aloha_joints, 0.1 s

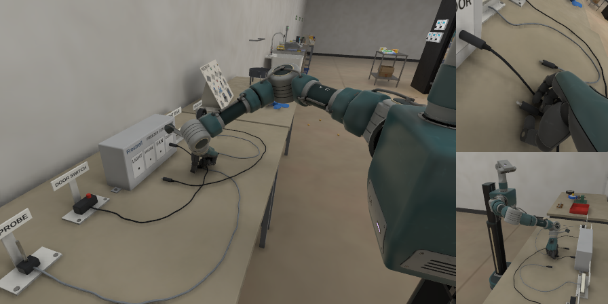R joints 98 43 -120 91 65 -90 151, 587 -306 -4, 20 -2 -98, -10 -100 0, 12, tips 17 28 106, 18 66 107, 6 43 74, -10 40 66, -21 40 59. Torso joints 645. Base. Camera 258 410 478, 26 -85 -46, -95 -31 3
[1.705, 0.751, -2.102, 1.580, 1.137, -1.564, 2.640, 0.12, 0.017, 0.028, 0.106, 0.018, 0.066, 0.107, 0.006, 0.043, 0.074, -0.010, 0.040, 0.066, -0.021, 0.040, 0.059, 0.645, 0.000, 0.000, 0.000]

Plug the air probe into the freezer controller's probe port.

[1.703, 0.751, -2.102, 1.580, 1.138, -1.564, 2.641, 0.13, 0.017, 0.028, 0.106, 0.017, 0.065, 0.108, 0.007, 0.043, 0.074, -0.010, 0.040, 0.066, -0.021, 0.039, 0.059, 0.645, 0.000, 0.000, 0.000]
